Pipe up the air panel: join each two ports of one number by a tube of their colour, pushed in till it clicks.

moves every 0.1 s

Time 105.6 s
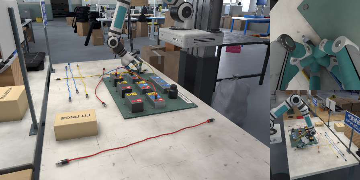C523 R503602574564577510424564488004t500488640i508496639m505507638r495508639l493497638e503461582

Rt500494506i509499508m506506508r494505507l490498508
R498501500t500504502i499501503m501500504r500498503l501501503
Rt500509500i498501501m502501503r500500502l502501501
Rt500504500i496501500m500501503r502500502l503501500
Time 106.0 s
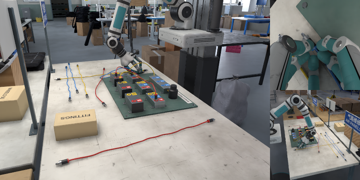C523 R502602574564577510424564488010t500485647i516495647m508508644r490509645l484495647e502462582

R501500501t500504500i496501500m499501502r503500501l504501500
Ri495501500l505502500
R501498501t500506497i490503495m496496497r506495496l509503495
R501495501t500521486i470510477m483479480r518478479l529510478
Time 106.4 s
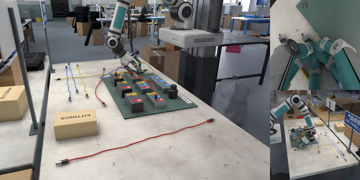C523 R502602574564577510424564488005t500489646i513496647m506507645r493508646l488496647e503461582

R501492501t500530476i460513460m476469464r524468462l539513461
R501490501t500525481i465512467m479473470r522472468l535512468
R501487501t500496503i500500501m503505503r499505502l499500502
R500484501t500504498i488504493m494493495r508492494l511504494
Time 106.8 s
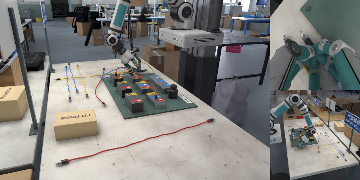C523 R502598574563577510424564488000t500493644i510496646m505505644r494506645l490496646e505458583

R500481501t500514490i475508481m486483484r515482483l524508482
R501480501t500500499i496502498m499500500r501499499l504501498
R501487501t500497502i500501501m501503503r499502502l500500501
Rt500497502i500501500
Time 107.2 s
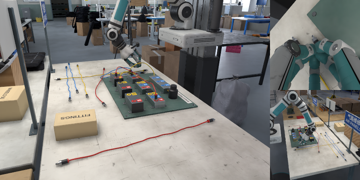C523 R502591574563577510424564488003t500491645i512496647m506507645r493508646l488496647e509453585

Ri498501499
hold
R499498501t500498500i499500498m501501499r501501499l501501498
R492494500t500494500i502499499m503504499r498503499l498500499
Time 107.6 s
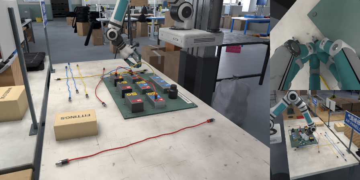C523 R502591574564577510424564488006t500490646i513496648m507509647r492510647l487496648e509453585

R486490499t500491500i506498499m505507499r496506499l494498499
R489493499t500489501i508498500m506509501r494508500l491497500
Rt500489501i511497500m507510501r493510501l489496500
Rt500489500i511497500m507510500r493510500l489496500
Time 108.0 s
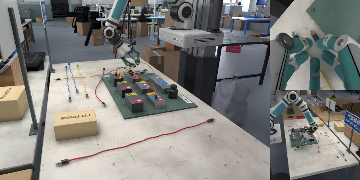C523 R498588574564577510424564488027t500478647i520494647m513517647r487517647l480493647e509453585

R501499501t500489500i512496500m507510500r493510500l489496500
Rt500490500i511496500m507509500r494509500l489497500
Rt500493500
hold
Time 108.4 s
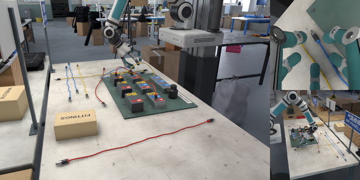C523 R498588574564577510424564488053t500465647i532489646m520528647r480528647l468490647e509453585

R502501502t500503500i498501500m498498500r501498500l503501500
R511510504500497500500t500507500i494502500m496494500r503496500l506502500
R519519506500495500500t500505500i490503500m494492500r503496500
R519521506500496500500t500505500i496502500m497496500r503496500l505501500
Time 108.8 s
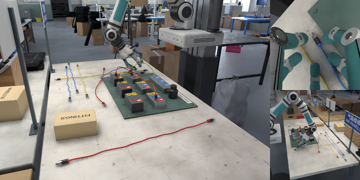C523 R502593575563576513425564485045t500470647i529491647m518524647r482525647l471491647e508455584

R515520505500497500500t500505500i495502500m497496500r503496500l505501500
R509517503r503496500l504501500
R503513501t500508497i487504495m492489495r507490495l512504495
R500507501t500501500i499500500m499500500r501499500l501501500
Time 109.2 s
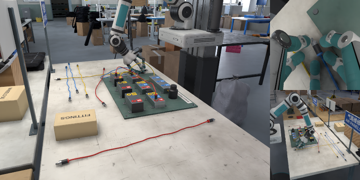C523 R506600576563576514425564483030t500476646i522493646m512516645r486520646l477492646e505459582

R500504501t500503501i498500501m500501502r501498501l502501501
R498502500t500505501i498500502m500500503r501498502l502501502
R498502500t500509500i493502501m502501502r503496502l508502501
R499502500t500511500i490504500m503504502r505495502l510503500
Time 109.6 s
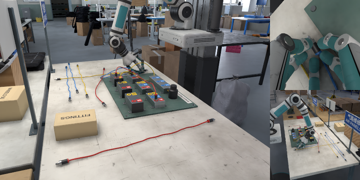C523 R505602576563576514425564484019t500482647i518494647m510513645r488513645l481494647e504460582

R499502500t500505500i495502500r503499501l506502500
R499502500t500504500i495502500r504498501l506502500
R498502500t500506497i491503495m496496498r506495496l509503495
Rr506495496
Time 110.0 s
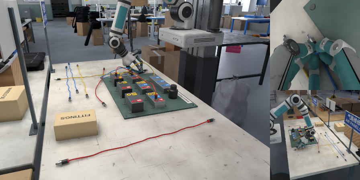C523 R504602576563576514425565484009t500489647i512496647m510511644r492509646l488496647e503461581

Rt500506497i492503495r505495496l508503495
hold
hold
R501497501t500498501i501500501m502504503r499503502l500500501
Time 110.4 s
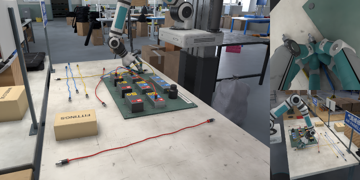C523 R504602576563576514425565483006t500490646i511497646m508510644r493508645l489496646e503461581

R501495501m500501503
R500493500r500502501
R500490500m498498501l502501499
R501487501t500506497i491502495m495494496r506492495l510503494
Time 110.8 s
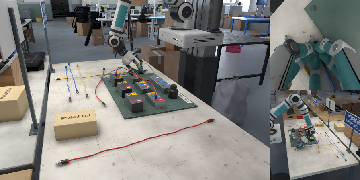C523 R504600576563576514425564484010t500488647i512497647m508511647r492511647l488496648e505459582

R501490501t500501500i498500500m499499500r501499500l502501499
Ri499500500m499499500r500499500l500500499
Rr500499500
Rl501500500
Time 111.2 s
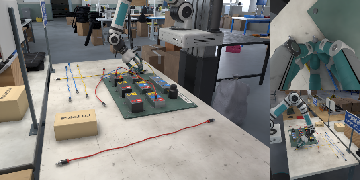C523 R504597576563576514425565484008t500488647i512496647m507510647r493510647l488496647e506457582

R501497501m499498500
R501493501
R501487501
R501482501
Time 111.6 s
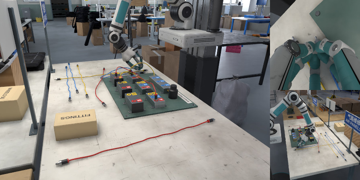C523 R504593576563576514425564484008t500488647i512496647m507510648r493510647l488496648e508455583

R501486501
R501494501m499499499
hold
hold
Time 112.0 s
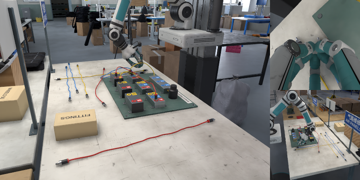C523 R505591576563576514425564484008t500488647i512496647m507510647r493510647l488496648e510453584

R494497500t500499499i501500499m500501499r500501500l499500499
R488494498t500495499i504499499m502504499r497504500l496499499
R486493498t500492499i507498499m504506499r495506499l493498499
R488494499t500490500i510497500m506508500r494508500l490497500
